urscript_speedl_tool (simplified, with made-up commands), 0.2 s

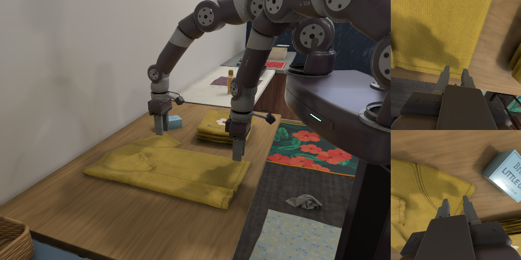R -129 460 1054, 1 100 -1, 35 1 94, 34. L 140 460 855, -1 100 0, 36 0 93, 31. Base. Camera 504, 0 40 92, 100 0 0

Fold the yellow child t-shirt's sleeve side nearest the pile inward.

right: speedl(in_tool([0.033, 0.015, 0.035, 0.02, 0.01, 0.00]), a=5)
right: rq_move(154)
left: speedl(in_tool([-0.006, 0.058, 0.030, 0.00, 0.00, 0.00]), a=5)
left: rq_move(172)
set_base([0.000, 0.000, 0.00])
